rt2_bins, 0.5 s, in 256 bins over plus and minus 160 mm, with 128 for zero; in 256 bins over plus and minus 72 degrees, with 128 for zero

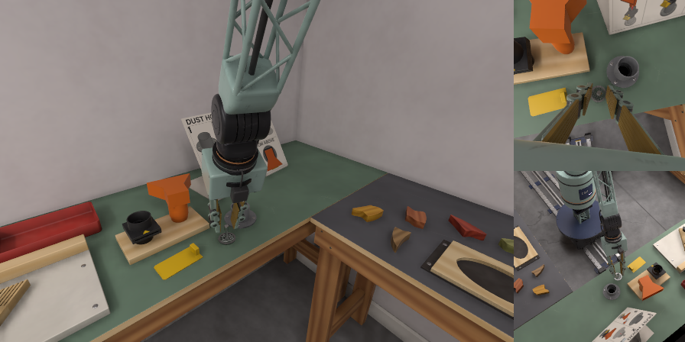R 882 -269 63, 37 -12 -92, -30 -95 0, 36. Camera 396 31 487, 69 -58 -44, -64 -77 1

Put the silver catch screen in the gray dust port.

0 128 128 128 128 128 128 255
